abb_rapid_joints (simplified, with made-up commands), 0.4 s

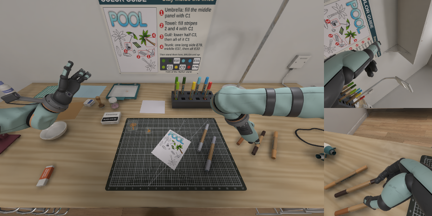R joints 116 70 -99 111 152 -147 -40, 503 -338 83, 40 -70 -59, -89 -14 -44, 19, tips 13 18 104, 13 62 105, 5 37 63. L joints 117 91 -122 103 -88 -82 -25, 565 240 270, -23 -86 46, -97 18 -15, 0, tips 55 -80 67, 19 -57 83, 5 -59 87. Torso joints 88. Base. Head 0 23. Camera 276 1 430, 72 0 -69, 0 -100 0
T_ROB_R: MoveAbsJ [116.0,69.9,-99.4,111.1,152.0,-147.1,-40.0], v10, fine, tool0;
T_ROB_R: g_MoveTo 18.9;
T_ROB_R: Set_thumb [12.8,17.6,104.4];
T_ROB_R: Set_index [13.0,61.5,105.0];
T_ROB_R: Set_middle [5.3,36.6,62.8];
T_ROB_L: MoveAbsJ [117.3,90.7,-121.9,102.7,-88.2,-81.8,-25.3], v10, fine, tool0;
T_ROB_L: g_MoveTo 0.0;
T_ROB_L: Set_thumb [54.5,-79.9,66.7];
T_ROB_L: Set_index [19.1,-57.5,82.6];
T_ROB_L: Set_middle [4.5,-59.5,87.0];
Set_torso [88.0];
Set_base [0.0,0.0,0.0];
Set_head [0.1,22.9];

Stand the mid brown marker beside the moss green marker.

T_ROB_R: MoveAbsJ [123.9,59.3,-116.2,110.3,152.6,-145.1,-57.5], v200, fine, tool0;
T_ROB_R: g_MoveTo 19.4;
T_ROB_R: Set_thumb [12.9,17.2,104.4];
T_ROB_R: Set_index [13.0,61.7,105.1];
T_ROB_R: Set_middle [5.3,36.6,62.9];
T_ROB_L: MoveAbsJ [117.2,90.6,-121.9,102.6,-88.1,-82.0,-25.3], v10, fine, tool0;
T_ROB_L: Set_thumb [54.3,-79.9,66.8];
T_ROB_L: Set_index [18.9,-58.1,82.7];
T_ROB_L: Set_middle [4.5,-59.8,87.4];
Set_base [0.1,0.0,0.0];
